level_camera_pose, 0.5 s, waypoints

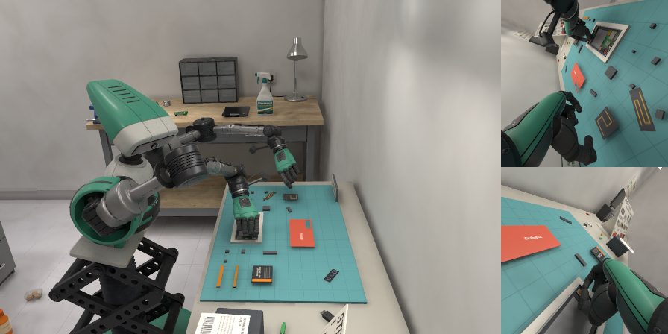R -22 732 1095, 5 99 -16, 29 -17 -94, 0, tips 17 39 106, 19 51 107, 7 44 67, -10 42 60, -21 40 54. L 131 684 1371, 44 90 -3, 7 0 100, 31, tips 16 -15 108, 16 -79 109, 6 -43 74, -10 -40 66, -21 -39 59. Base. Camera 752, -2 40 92, 100 4 0
R494683524505599484529483406000t500500500i500500500m500500500r500500500l500500500 L533671593544590497507500600031t500500500i500500500m500500500r500500500l500500500 B500500500

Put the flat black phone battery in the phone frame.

Rt500501499i500498499m500500501 Lt499501500r500500501
